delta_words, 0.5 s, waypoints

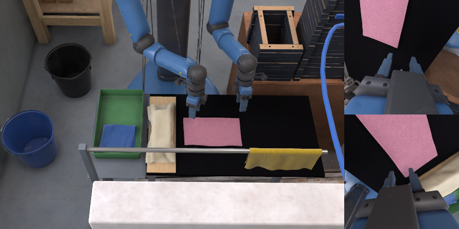R 114 1484 939, 0 98 -17, -40 -16 -90, 39. L 321 1477 975, 2 97 -25, -10 25 96, 49. Base. Camera 1542, 1 85 53, 100 -1 0

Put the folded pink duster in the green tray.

R right 40 up 1 near 31 tipaway 5 cw 31 tipright 4 L right 5 up 4 away 2 ccw 1 open 5 B500500500
